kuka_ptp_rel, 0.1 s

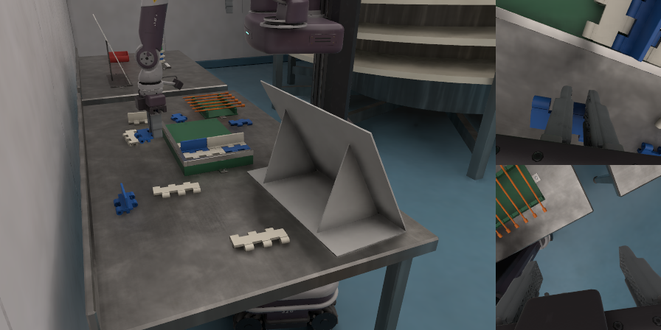R joints 70 16 11 110 0 42 -70, 185 -525 376, 0 0 -100, 0 -100 0, 94. L joints 4 48 41 77 1 13 21, 438 215 95, 1 0 -100, -44 90 -1, 18. Torso joints 917. Base. Camera 253 1313 520, -7 -89 -44, -100 8 0

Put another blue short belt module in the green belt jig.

R: PTP_REL {A1 -0.06, A2 0.02, A3 0.00, A4 -0.01, A5 -0.02, A6 0.00, A7 0.07}
L: PTP_REL {A1 -1.29, A2 -1.50, A3 1.01, A4 2.02, A5 -0.26, A6 -1.43, A7 10.23}
L: GRIP(0.0)
